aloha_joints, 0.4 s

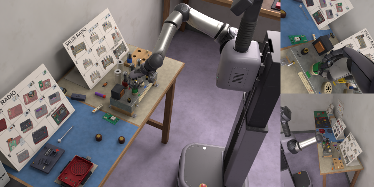R joints 112 17 60 102 -114 -63 98, 520 42 136, 1 1 -100, 100 -6 1, 20, tips 13 22 104, 20 54 105, 6 55 104, -9 36 47. Torso joints 767. Base. Camera 311 1227 1289, 11 -70 -71, -99 -16 1
[1.950, 0.299, 1.055, 1.783, -1.995, -1.102, 1.711, 0.25, 0.013, 0.022, 0.104, 0.020, 0.054, 0.105, 0.006, 0.055, 0.104, -0.009, 0.036, 0.047, 0.767, 0.000, 0.000, 0.000]

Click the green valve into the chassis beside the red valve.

[1.923, 0.287, 1.035, 1.769, -2.015, -1.087, 1.724, 0.07, 0.016, 0.045, 0.096, 0.018, 0.043, 0.101, 0.005, 0.044, 0.100, -0.008, 0.036, 0.047, 0.766, 0.000, 0.000, 0.000]
